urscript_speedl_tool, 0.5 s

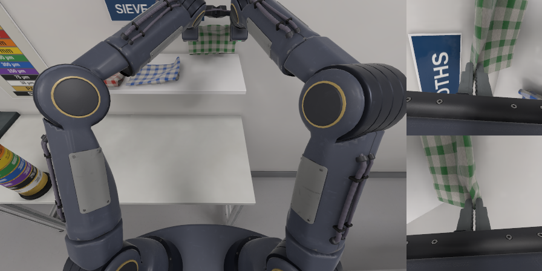R 106 261 672, 0 53 85, 0 -85 53, 4. L -39 261 672, -1 53 85, 0 85 -53, 4. Base. Head 0 52. Camera 748, 0 79 61, 100 0 0

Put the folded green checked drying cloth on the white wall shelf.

speedl(in_tool([0.001, -0.049, -0.006, -0.02, 0.00, 0.00]), a=5) # right
rq_move(254) # right
speedl(in_tool([-0.001, 0.049, -0.006, 0.02, 0.00, 0.00]), a=5) # left
rq_move(255) # left
set_base([0.000, 0.000, 0.000])
set_head([0.00, 0.00])
